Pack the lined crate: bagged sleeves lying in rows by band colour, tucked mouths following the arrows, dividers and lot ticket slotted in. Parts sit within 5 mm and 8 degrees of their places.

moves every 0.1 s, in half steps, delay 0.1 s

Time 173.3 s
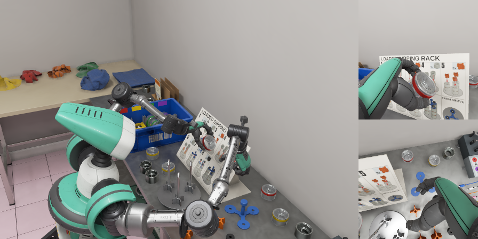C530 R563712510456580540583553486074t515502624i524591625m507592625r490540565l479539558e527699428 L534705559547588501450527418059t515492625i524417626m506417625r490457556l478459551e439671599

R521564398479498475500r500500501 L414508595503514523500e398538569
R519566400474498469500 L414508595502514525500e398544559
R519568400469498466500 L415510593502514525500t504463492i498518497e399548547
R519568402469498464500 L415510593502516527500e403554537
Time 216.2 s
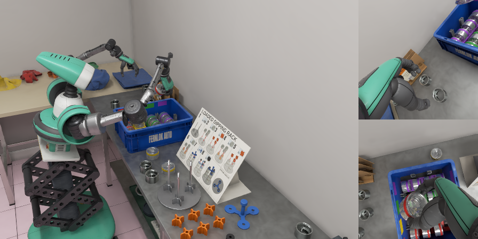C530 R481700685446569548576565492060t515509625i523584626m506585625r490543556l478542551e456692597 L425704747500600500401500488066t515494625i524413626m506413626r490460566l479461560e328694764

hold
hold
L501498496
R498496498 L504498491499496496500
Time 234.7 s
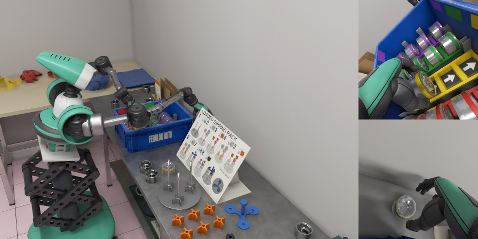C530 R542748675499600500599501512074t515502624i524591625m506592626r490540566l479539560e456706613 L451748673500600500410500457059t516492625i524417626m506418625r490457556l478458551e388686737

R496506501500500498500
R498500500
hold
hold
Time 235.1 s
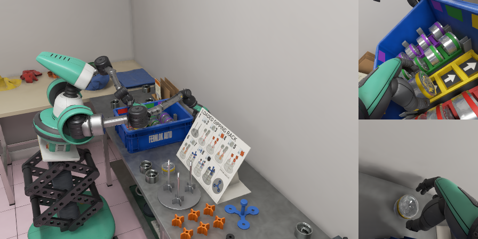C530 R541750676500600500599500512074t515502624i524591625m506592626r490540566l479539560e456707612 L451748673500600500410500457059t516492625i524417626m506418625r490457556l478458551e388686737

hold
hold
L498494498
hold
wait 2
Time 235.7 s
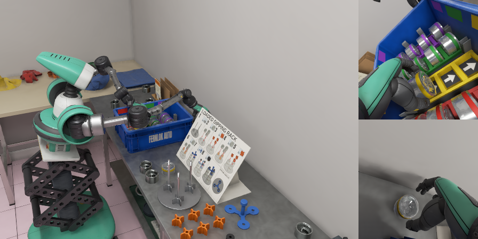C530 R541750676500600500599500512074t515502624i524591625m506592626r490540566l479539560e456707613 L451748673500600500410500457059t516492625i524417626m506418625r490457556l478458551e388686737

R500510502 L500506500
R502522502 L502518500t501464492
R502538502 L502532500
R502542502 L502536502
R502536502 L500526502
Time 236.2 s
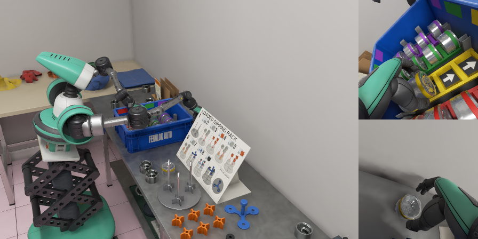C530 R542756676500600500599500512074t515502624i524591625m506592626r490540566l479539560e456711613 L452753673500600500410500457059t515492624i524417626m506417625r490457556l478458551e389689737

R500520500t500502500i500497500m500497500 L498512500t501472496i499513498m500514497
R498508500t500504500i500495500m500495500 Lt500491500i500504500m500505500
Rt500504500 Lt500501500i500499500m500499500
Rt500504500i500495500m500495500 Lt500501500i500499500m500499500
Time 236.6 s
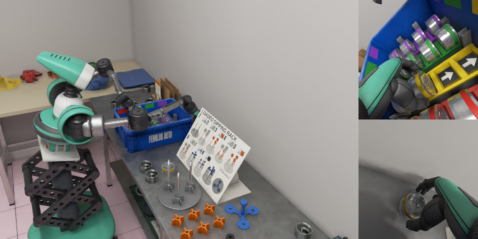C530 R542760676500600500599500512070t515504624i524589625m506589626r490540566l479539560e456712614 L452756674500600500410500457060t515492624i524417625m506417626r490457556l478458551e390690737

Rt500504500i500495500m500500499 L500498500t500501500i500498500m500498500
Rt500504500i499500500 Lt500503500i500498500m500498500
Rt501500500m500501500 Lt500504500i500496500m500496500
Rt501506500i499496500m500496500r500500499l500500499
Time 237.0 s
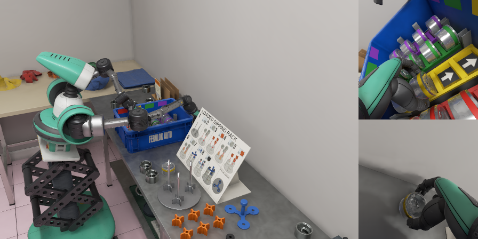C530 R542760676500600500599500512064t515508624i524586625m506588625r490540566l479539560e456712614 L452755674500600500410500457066t514495624i524414626m506414626r490457556l478458551e390690737

Rt501513500i500491500m500492500r500500497l500500497
Rt501519499i500489500m500489499l501500497 Lm499500500
Rt501518498r500500497 Li500501500m500501500
Rt501519498i499490499m500490498r500500497l501501497
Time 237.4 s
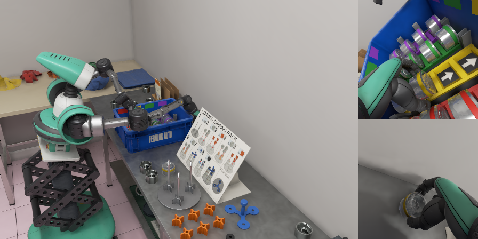C530 R542760676500600500599500512060t515509625i524584626m506585625r490540564l479539557e456712614 L452756674500600500410500457070t514497624i524411626m506411626r490457556l478458551e390690737

hold
Ri499490499r500500497 Li500501500
Rr500501497l500500498
hold
